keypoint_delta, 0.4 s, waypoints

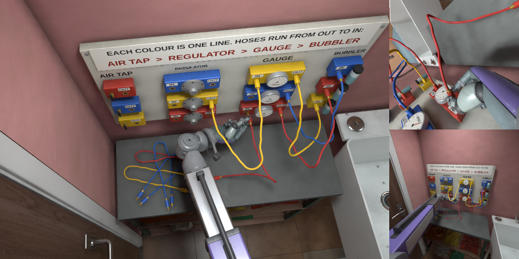R 176 1038 480, 75 -32 57, 37 93 4, 0, tips 16 38 122, 16 63 122, 7 32 70, -8 29 64, -17 31 56. Base. Camera 1277, 0 92 40, 100 0 0

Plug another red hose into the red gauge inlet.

R496505508t500512495i502489498m500500500r500500500l501500501 B500500500
